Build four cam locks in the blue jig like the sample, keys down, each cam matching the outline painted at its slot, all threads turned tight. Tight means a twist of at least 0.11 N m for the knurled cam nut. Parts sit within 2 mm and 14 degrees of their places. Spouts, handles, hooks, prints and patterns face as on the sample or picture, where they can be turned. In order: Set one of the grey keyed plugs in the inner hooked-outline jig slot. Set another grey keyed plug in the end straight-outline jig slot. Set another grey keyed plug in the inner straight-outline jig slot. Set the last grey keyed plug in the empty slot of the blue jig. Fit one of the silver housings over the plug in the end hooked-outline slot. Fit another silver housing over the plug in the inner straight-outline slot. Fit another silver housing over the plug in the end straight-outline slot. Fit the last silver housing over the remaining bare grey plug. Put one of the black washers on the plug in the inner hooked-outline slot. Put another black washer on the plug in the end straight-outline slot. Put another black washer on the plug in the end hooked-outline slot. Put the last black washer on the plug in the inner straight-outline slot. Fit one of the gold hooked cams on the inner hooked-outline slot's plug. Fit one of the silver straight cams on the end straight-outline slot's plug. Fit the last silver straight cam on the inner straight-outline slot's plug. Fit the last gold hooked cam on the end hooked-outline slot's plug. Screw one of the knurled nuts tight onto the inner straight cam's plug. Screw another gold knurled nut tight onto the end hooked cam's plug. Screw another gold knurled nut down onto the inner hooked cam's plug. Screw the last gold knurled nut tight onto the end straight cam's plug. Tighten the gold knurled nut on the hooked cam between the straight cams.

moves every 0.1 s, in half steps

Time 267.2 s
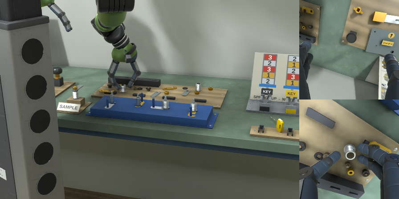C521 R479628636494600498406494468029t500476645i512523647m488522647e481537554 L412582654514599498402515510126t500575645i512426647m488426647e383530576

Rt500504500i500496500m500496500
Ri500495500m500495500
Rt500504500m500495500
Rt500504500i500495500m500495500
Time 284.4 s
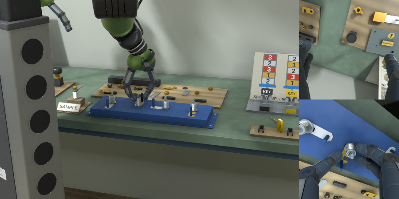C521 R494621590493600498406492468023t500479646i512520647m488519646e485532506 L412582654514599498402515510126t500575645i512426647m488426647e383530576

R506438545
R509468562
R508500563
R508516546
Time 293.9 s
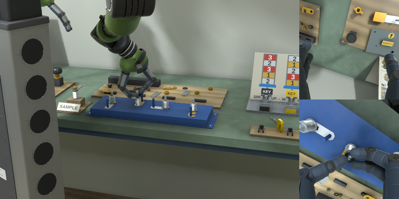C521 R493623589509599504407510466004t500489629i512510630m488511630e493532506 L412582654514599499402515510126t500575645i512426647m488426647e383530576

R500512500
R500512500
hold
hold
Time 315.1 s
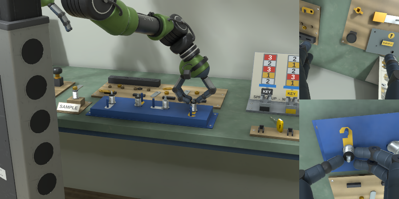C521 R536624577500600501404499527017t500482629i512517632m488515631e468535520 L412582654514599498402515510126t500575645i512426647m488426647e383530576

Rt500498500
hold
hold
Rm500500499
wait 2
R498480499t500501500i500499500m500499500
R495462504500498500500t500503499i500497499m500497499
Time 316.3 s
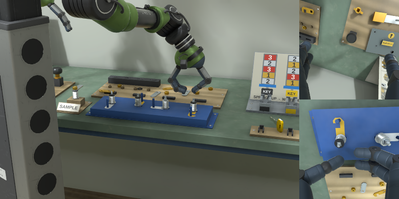C521 R532618583500600500402500521015t500484629i512516630m488516630e470535518 L412582654514599499402515510126t500575645i512426647m488426647e383530576

R425506616500464500500
R422512621500464500500
R419514621500464500500
R418516623502462501500
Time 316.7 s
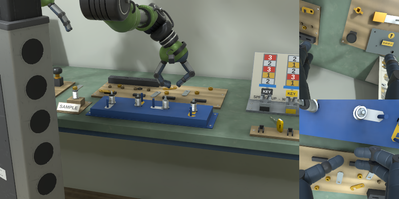C521 R522619599501600500400501504016t500483630i512516631m488516631e479537523 L412582654514599499402515510126t500575645i512426647m488426647e382530576

R416516622501462503500
R418514623501462503500
R419514621501464503500
R419514621502464501500
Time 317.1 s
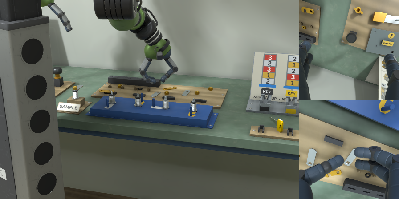C521 R508621620500600500402500482016t500483630i512516631m488516631e483538536 L412582654514599499402515510126t500575645i512426647m488426647e382530576

R419514621502464501500
R422516616502464501500
R436528592502470501500
R455538564502478501500
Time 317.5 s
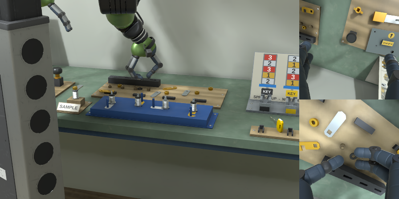C521 R496624638500600500407500464016t500483630i512516631m488516631e483537552 L412582654514599498402515510126t500575645i512426647m488426647e382530576

R474532535
hold
hold
R498502499500500500500
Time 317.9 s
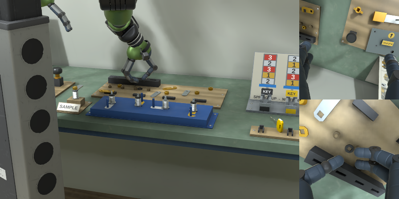C521 R493628643500600500409500459016t500483630i512516631m488516631e482536557 L412582654514599498402515510126t500575645i512426647m488426647e382530576

hold
hold
hold
R495496497498500506500t500496500i500504500m500504500
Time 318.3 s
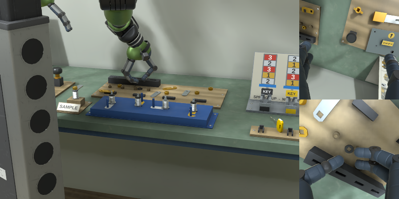C521 R493629643500600500409500459016t500483630i512517631m488516631e482536558 L412582654514599498402515510126t500575645i512426647m488426647e383530576

R490494493495502511500t500487500i500512500m500512500
R487492491493502514500t500480506i500520506m500520506
R485492490492502519500t500481511i500518510m500518510
R484492492492502519500
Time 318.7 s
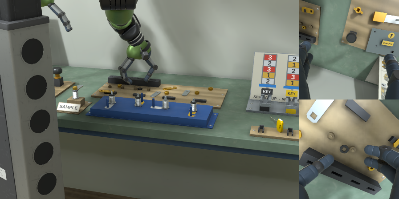C521 R491628642492600497409491460055t500463637i512536639m488535638e483536558 L412582654514599498402515510126t500575645i512426647m488426647e383530576

R484490492492502519500t500493506i500508506m500508506
R484490492492502519500
R484490492492502519500
R484490492492502519500t500499501
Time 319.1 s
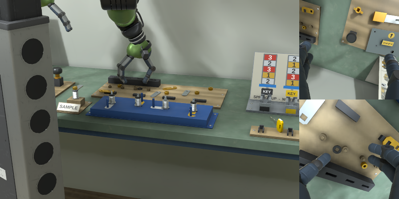C521 R488626641482598493410481462066t500458641i512541642m488541642e483536558 L412582654514599498402515510126t500575645i512426647m488426647e383530576

R483490493492502519500
R481490492491502521500
R483492493492502519500
R487504494496502514500
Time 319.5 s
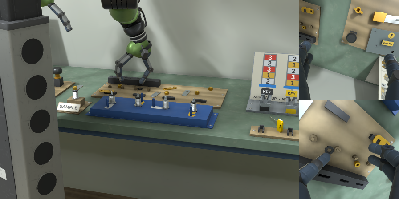C521 R485625640472595489412470464066t500458642i512541642m488541642e484536559 L412582654514599498402515510126t500575645i512426647m488426647e383530576

R494518494
R496524495
R499522497499500502500
R499514497
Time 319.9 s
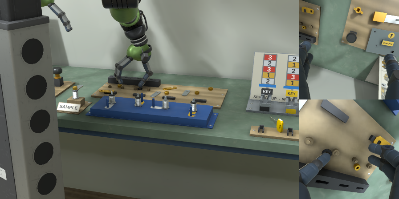C521 R485628640470595488412468464066t500458642i512541642m488541642e484535560 L412582654514599498402515510126t500575645i512426647m488426647e383530576

R499508497
R498504496
R493504496
R492504494
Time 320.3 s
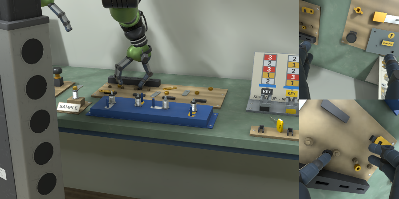C521 R485629640470595488412468464065t500459641i512541642m488541642e484535561 L412582654514599498402515510126t500575645i512426647m488426647e383530576

R490504493t500499500
R497504491
R503504485
R509504475
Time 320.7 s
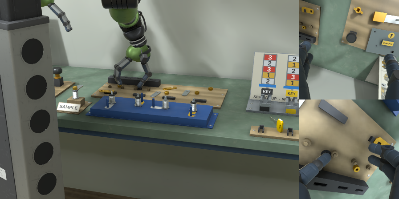C521 R484629639470595488412468464065t500459641i512541642m488541642e484536560 L412582654514599498402515510126t500575645i512426647m488426647e383530576

R514502468
R514502468
R513500473
R508498481t500498501
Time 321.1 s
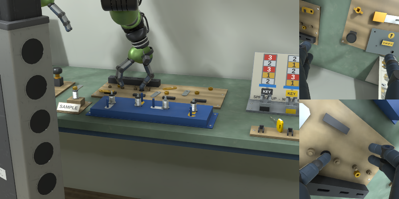C521 R486629635470595488412468464065t500459641i512541642m488541642e484536556 L412582654515599498402515510126t500575645i512426647m488426647e383530576

R505494489
R502484494t500498501
R502474497500498500500t500499500i500495494m500495494
R507478500504482493500t500501500i500488488m500488488
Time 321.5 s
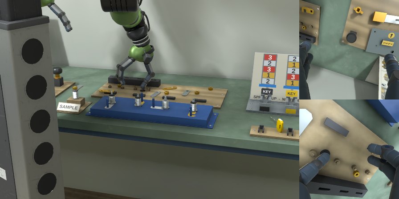C521 R487626634470595488413468464064t500457642i512538640m488538640e484537554 L412582654514599498402515510126t500575645i512426647m488426647e383530576

R514488504507464486500i500488489m500488489
R520502506513442480500i500490494m500490494
R527508511518428476500i500491498m500491498
R531512511523418472500i500488499m500488499
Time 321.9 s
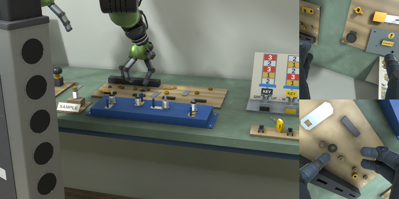C521 R490626635481597487422477442051t500458642i512526631m488526631e484537551 L412582654514599498402515510126t500575645i512426647m488426647e383530576

R534512511528414473500t500504498i500499499m500499499
R530510508527422477500t500503496i500497500m500497500
R526508508526434483500t500511488i500496500m500496500
R518504505518456491500t500510489i500495500m500495500
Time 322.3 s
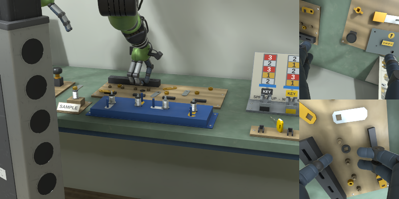C521 R495628637498600497455497411037t500465635i512519631m488519631e484538544 L412582654514599498402515510126t500575645i512426647m488426647e383530576

Rt500510492i500496500m500496500
R503500502t500509497
Rt500511499
Rt500502499i500498500m500498500
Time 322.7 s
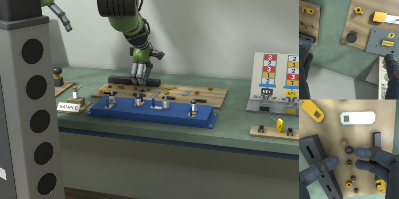C521 R496629638500600500461500408022t500477630i512517631m488517630e484538542 L412582654514599498402515510126t500575645i512426647m488426647e383530576

Rt500503498i500496499m500496499
R499500497t500502500i500499500m500500501
R499504497t500504499i500499499m500499499
R498512499t500502501i500502500m500502500
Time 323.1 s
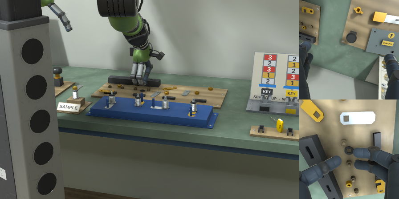C521 R496629637500600500461500408019t500479629i512515630m488515631e484538542 L412582654514599498402515510126t500575645i512426647m488426647e383530576

R498522499i500501500m500501500
R497530501t500502499i500499499m500499499
R498530499t500501500i500501500m500500501
R500526500t500503499i500499500m500498500
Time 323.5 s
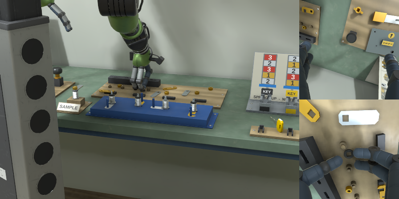C521 R496633638499600500461500408017t500481629i512515630m488515630e484538544 L412582654514599498402515510126t500575645i512426647m488426647e383530576

R500520500t500504498i500497499m500497499
R501514498t500501501i500501501m500501500
R499510497
Rm500503501
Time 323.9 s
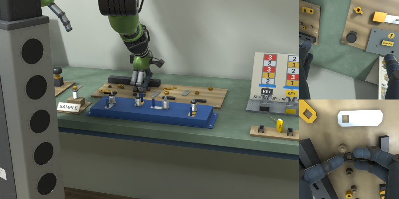C521 R496636638499600500461500408015t500483629i512515630m488515630e484538546 L412582654514599498402515510126t500575645i512426647m488426647e383530576

hold
Rt500503501i500496500m500496500
Rt500504501i500495500m500495500
R498500499498500499500i500495500
R499502497t500505500i500495500m500495500
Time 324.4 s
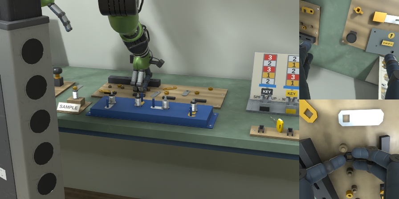C521 R496636638500600501461500408010t500486629i512513631m488513630e484538546 L412582654514599498402515510126t500575645i512426647m488426647e383530576

Rt500505500i500495500m500495500
Ri500500499m500499500
Rt500501500i500498499
Rt500503498i500496498m500497498
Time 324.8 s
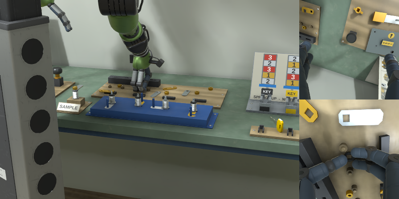C521 R496635638500600500461500408006t500488630i512512631m488512632e484538546 L412582654515599498402515510126t500575645i512426647m488426647e383530576

Rt500505497i500494497m500494497
Rt500506496i500493496m500493496
hold
hold
R499502497
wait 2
R499486497
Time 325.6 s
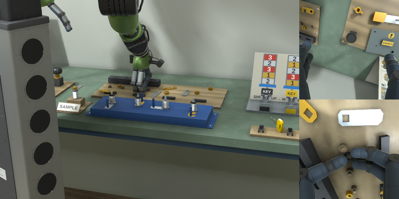C521 R496636638500600500461500408006t500488629i512511631m488512631e484538546 L412582654514599498402515510126t500575645i512426647m488426647e383530576

R501470496499502502500
R504454486497520501500
R508450470497540501500
R514456454497564501500
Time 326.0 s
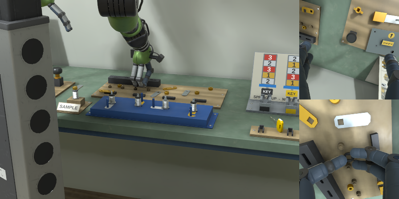C521 R497629635499600499450499413006t500488629i512510631m488512631e484538543 L412582654514599498402515510126t500575645i512426647m488426647e383530576

R518466445499582502500i500495498
R520474438498594503500
R522478435498598503500
R523480436498600503500
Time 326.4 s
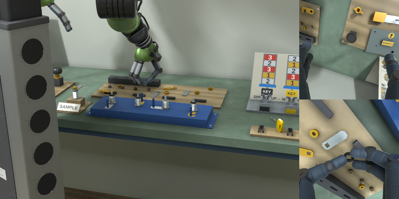C521 R500625626496600499416496446006t500488629i512510631m488512631e484538537 L412582654514599498402515510126t500575645i512426647m488426647e383530576

R523482436499600502500
R523482433499600502500
R523482433498600503500
R522482435498600503500
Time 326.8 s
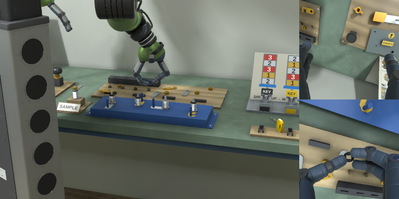C521 R503623616494600501400494496006t500488629i512510631m488512631e483538534 L412582654514599498402515510126t500575645i512426647m488426647e383530576

R520482434498600503500
R520482434498600503500
R522482435501600503500
R522482435501600503500
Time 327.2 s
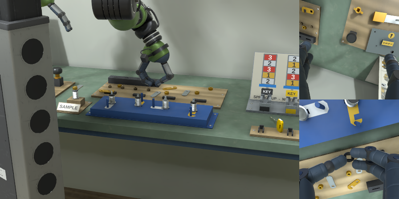C521 R507620606493600504413492548006t500488629i512510631m488512631e483538531 L412582654514599498402515510126t500575645i512426647m488426647e383530576

R523484433501600503500
R521484432501598503500
R521482432501598503500
R520482434503598502500
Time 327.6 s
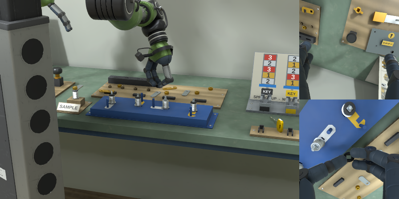C521 R510618597495600508444490582006t500488629i512510631m488512631e481537527 L412582654514599498402515510126t500575645i512426647m488426647e383530576

R520482434503600502500
R522486435502600501500
R521490437502596501500
R517506449496578499500
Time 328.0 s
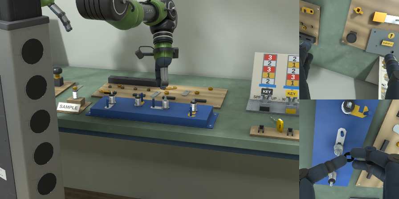C521 R514615586500599512499488599006t500488629i512510631m488512631e476536523 L412582654514599498402515510126t500575645i512426647m488426647e383530576

R512520460490558501500
R507522478490534501500
hold
R501506496
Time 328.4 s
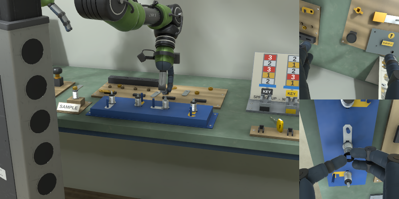C521 R515618583501600507519492598006t500488629i512510631m488512631e475537525 L412582654514599498402515510126t500575645i512426647m488426647e383530576

hold
hold
R498504499500504500500
R499508502497508501500
R499512502
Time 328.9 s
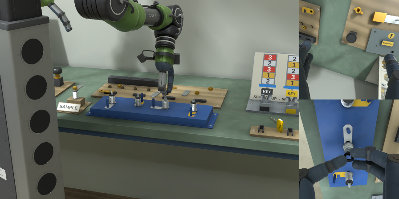C521 R515619583501600507520493598006t500488629i512510631m488512631e476537525 L412582654514599499402515510126t500575645i512426647m488426647e383530576

R501514503494506501500
R500514500
R500516500494500501500
R498516499494500501500
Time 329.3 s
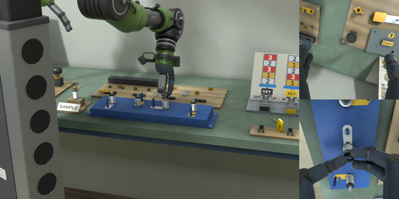C521 R515621583501600504523496597006t500488629i512510631m488512631e477537527 L412582654514599498402515510126t500575645i512426647m488426647e383530576

R500514500
R500512500494500501500
R500512500
hold
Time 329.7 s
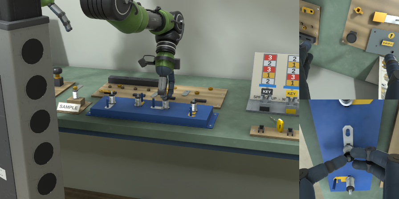C521 R515623583501600502523498597006t500488629i512510631m488512631e478537529 L412582654514599498402515510126t500575645i512426647m488426647e383530576

hold
hold
hold
hold
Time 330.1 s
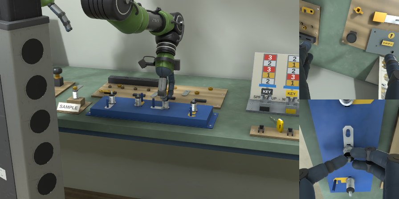C521 R515624583500600501523499597006t500488629i512510631m488512631e478537530 L412582654514599498402515510126t500575645i512426647m488426647e383530576

Rt500505497i500497499m500495497
Rt500502499i500499500m500498499
Rt500499500i500501500m500501500
Rt500497500i500502500m500502500
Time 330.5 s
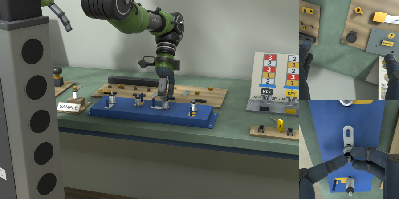C521 R515624583500600501523499597006t500488629i512510631m488512631e478537530 L412582654514599498402515510126t500575645i512426647m488426647e383530576

Rt500496500i500504500m500504500
Rt500495500i500505500m500505500
Rt500496500i500506500m500505500
Rt500497500
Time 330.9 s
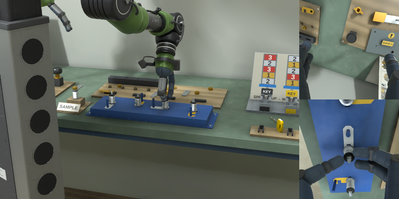C521 R515624583500600501523499597014t500483629i512514631m488516631e478537530 L412582654514599498402515510126t500575645i512426647m488426647e383530576

hold
hold
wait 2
R500492500507500497500t500495500i500505499m500505499
R496482502514500497500
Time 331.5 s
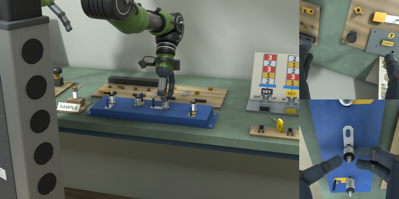C521 R515624583500600501523499597020t500481629i512518631m488518631e478537529 L412582654514599498402515510126t500575645i512426647m488426647e383530576

R477466520519500496500
R453456541521500494500t500498500i500502500m500502500
R426462568518500495500
R405476588514502497500
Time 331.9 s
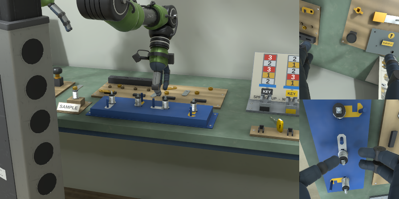C521 R510618588503599511522488597029t500476629i512522630m488523630e477537524 L412582654514599499402515510126t500575645i512426647m488426647e383530576

R392494601507502500500
R386504606
R383512607498502503500
R383516607495502504500
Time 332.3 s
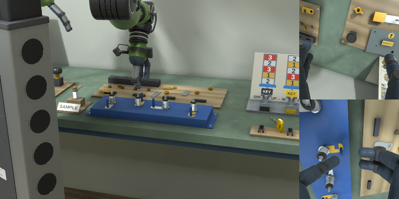C521 R493618604504599514523485596029t500476629i512522630m488523630e482538531 L412582654514599499402514510126t500575645i512426647m488426647e382530576

R383518607492502504500
R383518607491502503500
R382518609491500503500
R387520605491500503500
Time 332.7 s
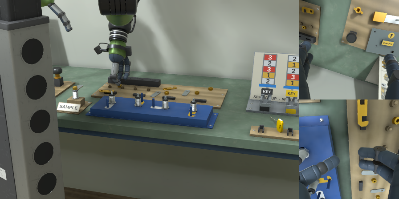C521 R478621618504599510524489596029t500476629i512522630m488523630e483537550 L412582654514599499402514510126t500575645i512426647m488426647e382530576

R407530585492500504500
R433538561
R462532532495502504500
R481520514
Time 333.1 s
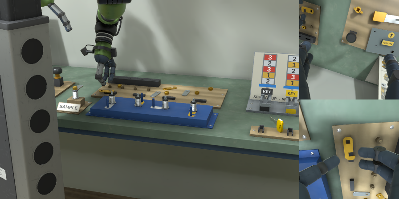C521 R464626631502600506524494597029t500476629i512522630m488523630e479533568 L412582654514599498402515510126t500575645i512426647m488426647e382530576

R493508503499500502500
hold
hold
hold
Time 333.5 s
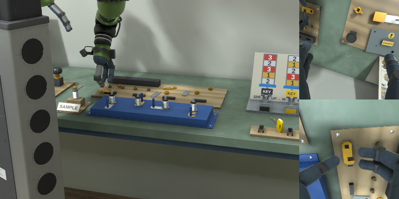C521 R462628633501600505525495597029t500476629i512522630m488523630e478532571 L412582654514599498402515510126t500575645i512426647m488426647e382530576

R499504497
R501512496500502500500
R501526496
R501536496
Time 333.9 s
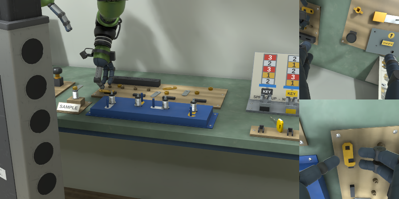C521 R462630632501600505525495597029t500476629i512522630m488523630e478532571 L412582654515599498402515510126t500575645i512426647m488426647e383530576

R499536497
R501528498
R499520497
R501514498
